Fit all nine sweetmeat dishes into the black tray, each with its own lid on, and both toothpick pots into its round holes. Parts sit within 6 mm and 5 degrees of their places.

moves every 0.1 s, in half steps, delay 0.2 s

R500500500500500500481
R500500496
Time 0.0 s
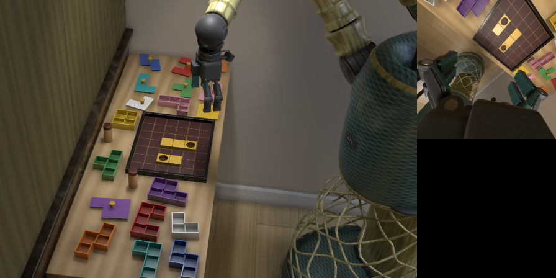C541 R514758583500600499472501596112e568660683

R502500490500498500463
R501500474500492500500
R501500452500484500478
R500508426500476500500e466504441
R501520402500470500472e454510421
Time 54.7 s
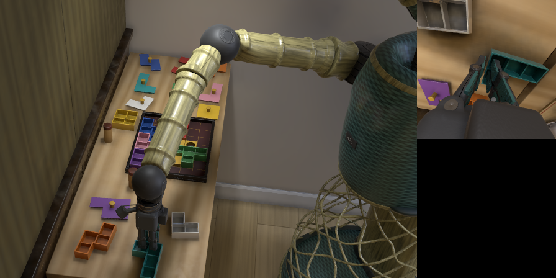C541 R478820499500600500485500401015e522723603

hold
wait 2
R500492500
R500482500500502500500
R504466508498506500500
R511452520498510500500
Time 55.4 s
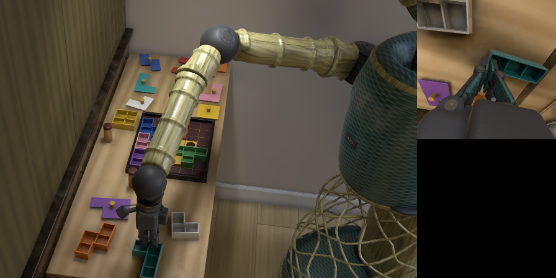C541 R478820499500600500485500401002e522722603

R521446543500522500500
R534452565500536500500e504440568
R542468587500548500500e504438586
R549486603500556498500e510438592
R553496609502560498500e516438592
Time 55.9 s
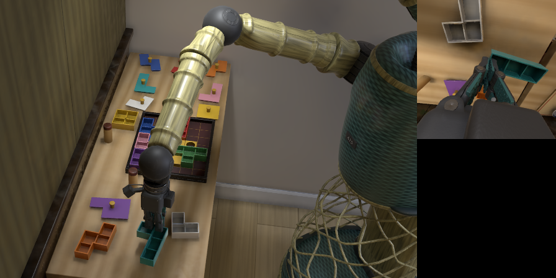C541 R482808507499600499468499405002e524710613

R555498611502562498500e520442590
R555498611502562498500e524442587
R555500611500562498500e530444583
R553500611500562500500e536444581
R553500611502562500500e538448577
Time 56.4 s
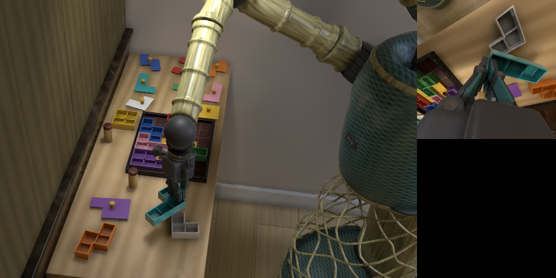C541 R496806533499600499426499432002e529693638

R553500611502562500500
R553504605502558498500
R546508591502550498500
R536512571502540500500e529476543
R521512545502526500500e517488528
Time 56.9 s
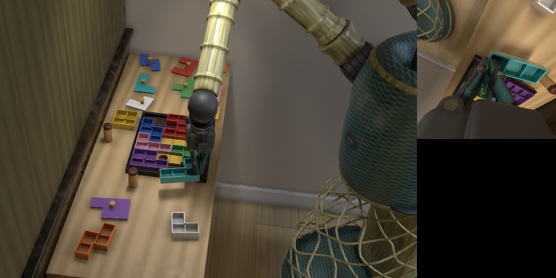C541 R513807565499600499401499489002e541678659

R511510524500514500500
R504506508500506500500
R502502502
hold
hold
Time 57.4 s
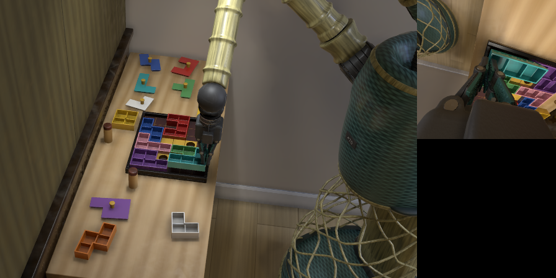C541 R518809576500600500401500511002e545675665

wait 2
R500502498
R502506500
R502508500
R500508500
R500508500
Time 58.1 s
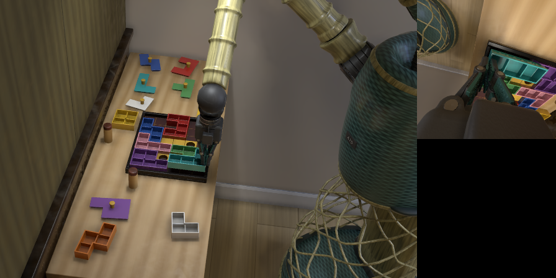C541 R518810576500600500401500511002e545675665

R498510500
R498510502
R498508502
R498508502
R500508500
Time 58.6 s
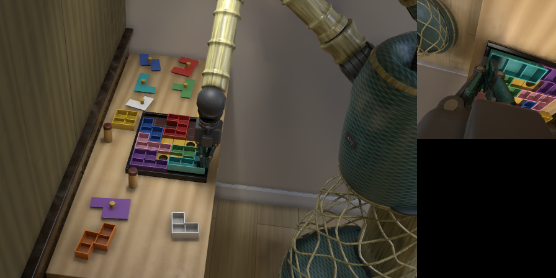C541 R518813576500600500401500511002e544676664

R500508500
R500508498
R500508498
R500508500
R500508500
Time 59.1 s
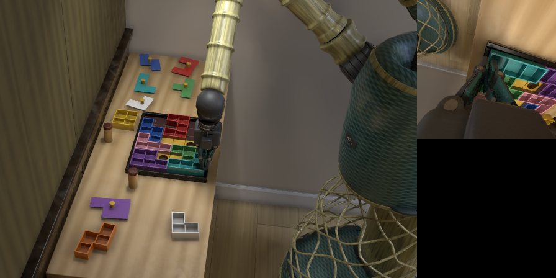C541 R518815577500600500401500511002e543677663

R502508500
hold
R500502500
hold
hold
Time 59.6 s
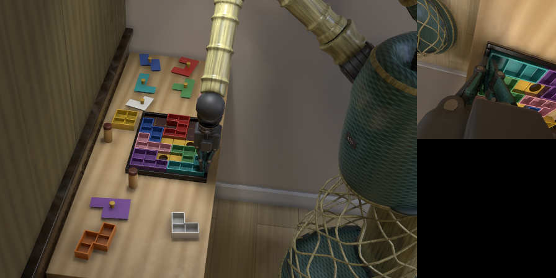C541 R518818577500600500401500511002e542678661

R500500500
hold
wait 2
R500500500500500500510
R500500500500500500509
hold
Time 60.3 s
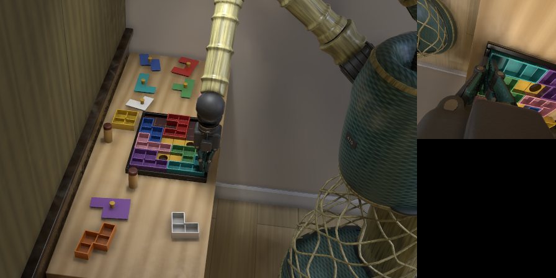C541 R518818577500600499401500511002e542678662

hold
R500498498
R500492498
R502482500
R502466500
